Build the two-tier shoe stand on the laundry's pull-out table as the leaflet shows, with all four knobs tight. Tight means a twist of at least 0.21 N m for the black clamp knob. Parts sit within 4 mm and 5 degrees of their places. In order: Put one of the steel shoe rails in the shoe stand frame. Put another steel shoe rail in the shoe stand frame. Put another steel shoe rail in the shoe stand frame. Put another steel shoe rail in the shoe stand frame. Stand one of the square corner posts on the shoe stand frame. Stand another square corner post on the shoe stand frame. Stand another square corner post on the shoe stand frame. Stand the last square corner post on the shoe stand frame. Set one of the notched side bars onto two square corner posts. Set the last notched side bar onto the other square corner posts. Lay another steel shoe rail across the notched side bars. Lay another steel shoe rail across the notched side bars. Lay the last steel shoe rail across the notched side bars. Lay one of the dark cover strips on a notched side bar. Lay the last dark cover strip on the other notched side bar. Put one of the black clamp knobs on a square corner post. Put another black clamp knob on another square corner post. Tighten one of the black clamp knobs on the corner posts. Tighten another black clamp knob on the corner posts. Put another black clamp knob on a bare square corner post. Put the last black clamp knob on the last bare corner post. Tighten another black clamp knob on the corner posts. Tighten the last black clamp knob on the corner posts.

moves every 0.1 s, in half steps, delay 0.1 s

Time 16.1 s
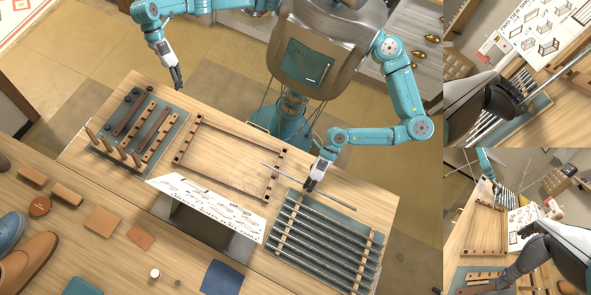C565 R468730428500600500553500415096t515488623i521606624m504606625e490711498 L598798354489596475542527587007t515465624i522443626m505442625e687749390

L415502566498498499500e408530495
L415500566e406530501
L417498567501498498500e401528508
L417498567e401524514
L415500566498498499500t502488497e400520522
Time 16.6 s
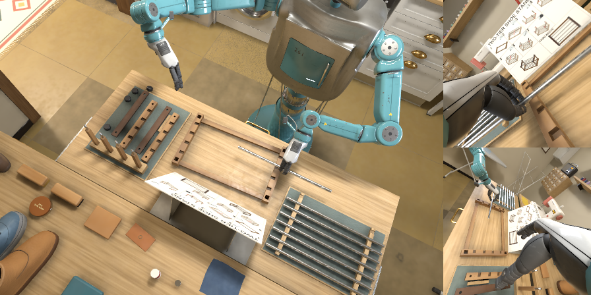C565 R468730428500600500553500415096t515488623i521606624m504606625e490711498 L576798371491596474540528587007t515465624i522443626m505442625e663758390

L415500566e400518528
L415500566e399514535
L415500566501498498500e402508540
L415498566e403502547
L418498565e408498551
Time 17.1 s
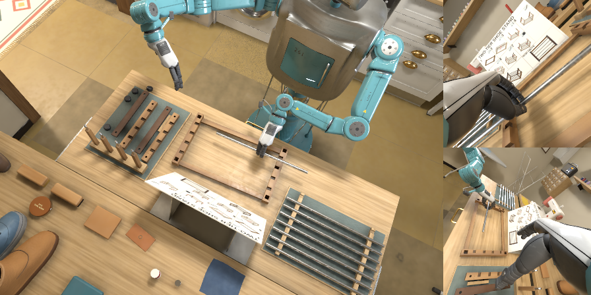C565 R468730428500600500553500415096t515488623i521606624m504606625e490711498 L554798388492596473539528588007t515465624i522443626m505442625e637762398

L423500563498498499500e416492552
L435500553e427480541
L451498539e446478529
L470504523e469488520
L488516510
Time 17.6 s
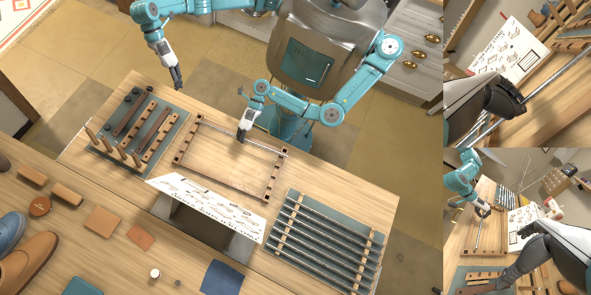C565 R468730428500600500553500415096t515488623i521606624m504606625e490711498 L536797403494596472538528588007t515465624i522443626m505442625e616758409

L497518501
L502512501
hold
L500502500
Lt502487495
